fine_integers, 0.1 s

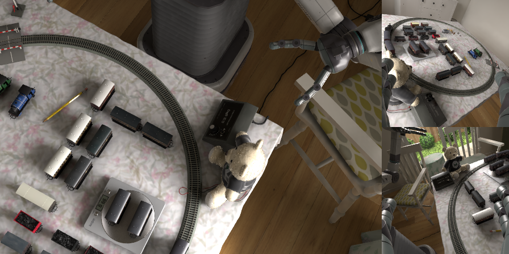R 550 -152 356, 12 94 -32, 95 -20 -23, 126, tips 0 -75 146, 12 74 147, -12 74 147. L 512 471 376, 71 -61 -36, -54 -79 29, 126, tips 0 75 145, 12 -74 147, -12 -74 147. Camera 1125 483 1336, -35 -14 -92, -50 86 6
55041,-15192,35593,-16638,-11439,-9662,12610,0,-7487,14559,1152,7361,14675,-1152,7361,14675,51220,47096,37606,21683,-4320,13239,12610,0,7515,14544,1152,-7410,14652,-1152,-7410,14652

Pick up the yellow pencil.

55046,-15193,35557,-16637,-11437,-9660,12610,0,-7487,14560,1152,7361,14675,-1151,7361,14675,51246,47084,37566,21695,-4328,13226,12610,0,7416,14544,1152,-7310,14652,-1151,-7310,14652
